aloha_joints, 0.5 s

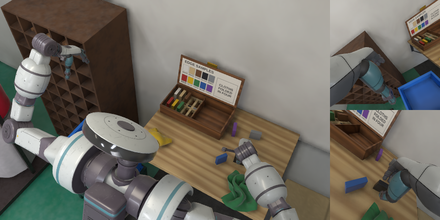R joints 67 67 -58 122 42 -63 51, 645 -284 64, 1 1 -100, 99 12 1, 44, tips 21 26 153, 30 90 155, 5 91 155. L joints 22 66 47 116 76 -104 9, 481 609 391, 0 0 -100, -100 0 0, 119, tips 21 14 152, 30 -130 154, 6 -130 154. Torso joints 485. Base. Camera -326 -427 1524, 54 34 -77, 52 -85 -1
[0.383, 1.159, 0.818, 2.030, 1.328, -1.818, 0.150, 1.00, 0.021, 0.014, 0.152, 0.030, -0.130, 0.154, 0.006, -0.130, 0.154, 1.170, 1.166, -1.019, 2.130, 0.738, -1.103, 0.887, 0.37, 0.021, 0.026, 0.153, 0.030, 0.090, 0.155, 0.005, 0.091, 0.155, 0.485, 0.000, 0.000, 0.000]

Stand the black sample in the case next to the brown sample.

[0.383, 1.159, 0.818, 2.030, 1.328, -1.818, 0.150, 1.00, 0.021, 0.014, 0.152, 0.030, -0.130, 0.154, 0.006, -0.130, 0.154, 1.170, 1.166, -1.019, 2.131, 0.738, -1.103, 0.887, 0.23, 0.021, 0.033, 0.153, 0.030, 0.078, 0.155, 0.005, 0.081, 0.154, 0.485, 0.000, 0.000, 0.000]
